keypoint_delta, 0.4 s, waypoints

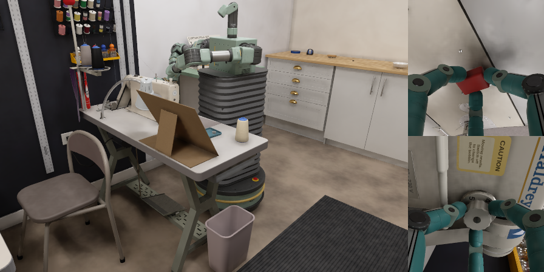R -406 503 2053, -72 9 -69, -34 -91 24, 30, tips 0 -21 147, 21 12 148, -20 11 147. L -219 591 1860, -12 99 -12, 69 17 71, 25, tips 0 19 145, 18 -11 146, -19 -11 146. Base. Camera 1384, 0 39 92, 100 -1 0

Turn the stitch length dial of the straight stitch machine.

R499500500494485504504515498t500507498i491495496m507497498 L500506500489497489509502511t499492496i484506493m518508491 B500500500
